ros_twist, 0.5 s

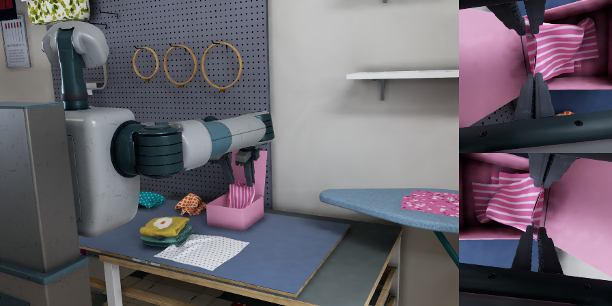R 866 -59 171, 33 10 -94, 94 -1 33, 10. L 866 32 171, 33 -11 -94, -94 -2 -33, 2. Base. Camera -728 -898 657, 85 50 -20, 50 -87 -4

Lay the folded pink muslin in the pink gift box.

right_twist: {linear: {x: 0.031, y: 0.000, z: -0.040}, angular: {x: 0.01, y: -0.08, z: -0.01}}
right_gripper: {position: 0.005}
left_twist: {linear: {x: 0.031, y: 0.001, z: -0.040}, angular: {x: 0.00, y: -0.09, z: 0.00}}
left_gripper: {position: 0.000}
cmd_vel: {linear: {x: 0.000, y: 0.000}, angular: {z: 0.000}}
